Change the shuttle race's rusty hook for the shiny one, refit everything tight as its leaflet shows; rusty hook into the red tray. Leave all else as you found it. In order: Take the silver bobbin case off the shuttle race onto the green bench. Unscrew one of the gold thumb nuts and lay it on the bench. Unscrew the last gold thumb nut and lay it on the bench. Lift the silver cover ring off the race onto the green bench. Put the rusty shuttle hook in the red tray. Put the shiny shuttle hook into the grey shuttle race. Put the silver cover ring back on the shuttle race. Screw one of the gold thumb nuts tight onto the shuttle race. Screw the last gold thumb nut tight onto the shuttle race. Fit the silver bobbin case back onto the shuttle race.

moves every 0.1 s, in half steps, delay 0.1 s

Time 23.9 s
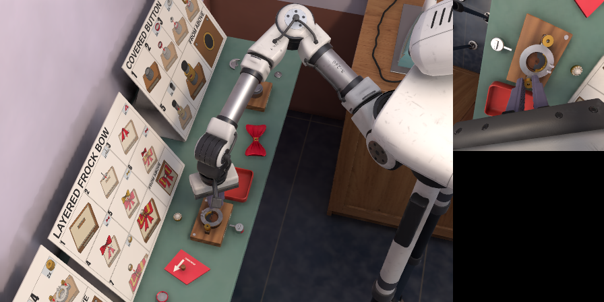C555 R486879480500600500405500468014e536795552

R500498500500378500500
R499498498497378500500
R499498498497378500500
R499498498498378501500
R499498498498378501500
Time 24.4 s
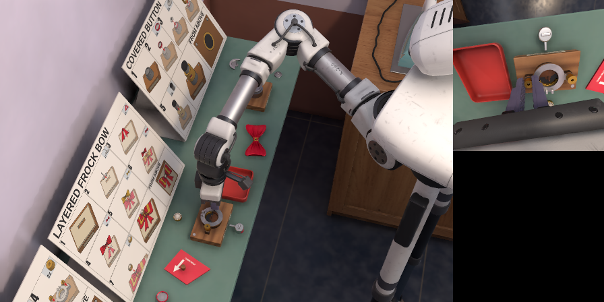C555 R486879480500600500484500401014e535802554

R499498498497378500500
R499498498499378498500
R499498498499378498500
R499498498497378500500
R499500498497378500500
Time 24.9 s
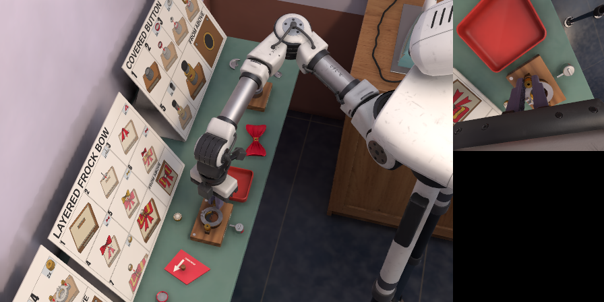C555 R486879481500600501586500450014e535806555

R499500498497378500500
R499500498499376498500
R500500497499376498500
R500500497499378498500
R500500497497378500500
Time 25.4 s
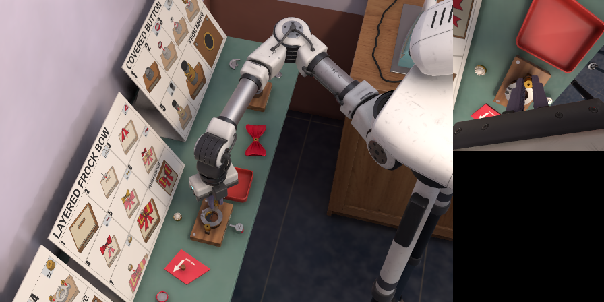C555 R486879481500600500589500545014e535810556

R500500497497378500500
R500500497499378498500
R500500497499378498500
R502500499499378498500
R500500500499378498500
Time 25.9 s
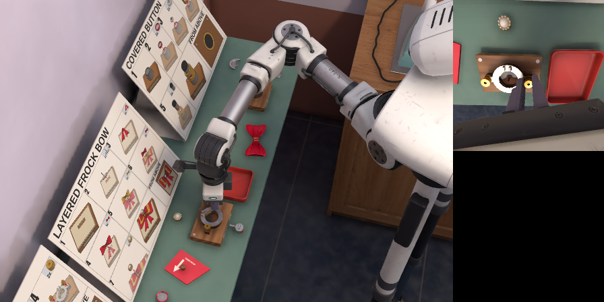C555 R486879480500600500491500600014e535812556

R500500500499386498514
R500500500500426500507
R500500500498470501500
hold
hold
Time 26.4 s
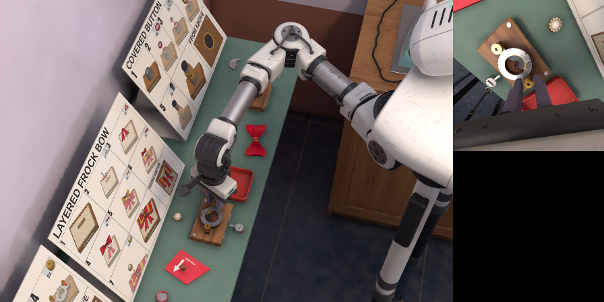C555 R486879480500600500424500565027e535814556

hold
hold
hold
R500500500502550499500
R500498500502598499500e497496497
R500498500500620500500
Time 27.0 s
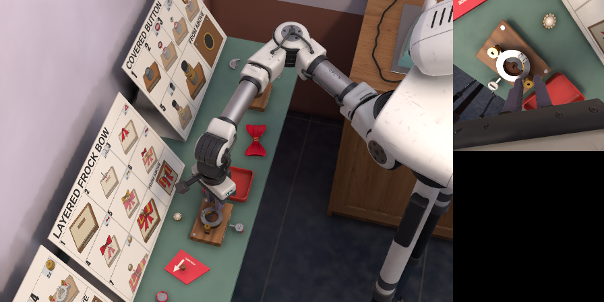C555 R486879480500600500441500581021e535814556

R500500500501622502500
R500500500501622502500
R500500497500622500500
R500500500500622500500
R500500500500622500500e501496502
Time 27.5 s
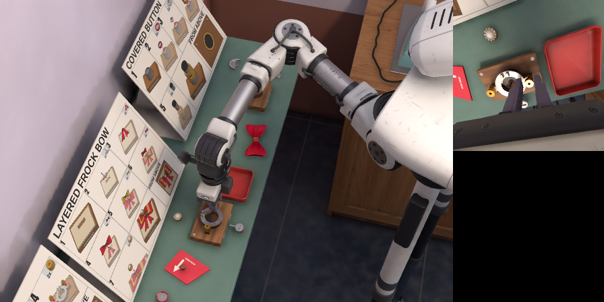C555 R486878480500600500544500590021e535811556

R500500500501622502500
R500500500501622502500
R500500500500622500500
R500500500500622500500
R500500500500622500500
